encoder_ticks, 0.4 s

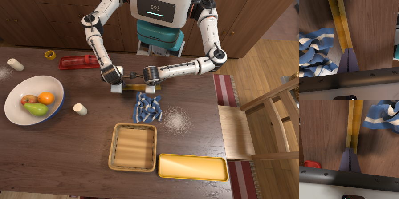R joints 88 5 -89 52 99 -107 -58, 491 -69 41, -34 -10 -93, 89 27 -36, 2. L joints 84 24 -83 80 104 -99 -15, 435 85 41, -35 -11 -93, -89 -27 36, 2. Torso joints 235. Base. Camera 845 215 754, -41 -13 -90, -34 94 2
3049,2106,1031,2641,3175,830,1385,2,2999,2322,1100,2962,3233,924,1873,2,235,0,0,2048

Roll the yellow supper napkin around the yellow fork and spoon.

3046,2087,1028,2600,3173,821,1364,3,2996,2318,1100,2943,3233,921,1859,3,235,0,0,2048
